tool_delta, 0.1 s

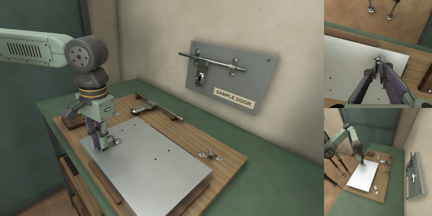R -154 336 384, 0 100 0, -84 0 55, 7. Camera 406, 3 49 87, 100 -6 0

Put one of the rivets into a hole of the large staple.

R498499502500500500493
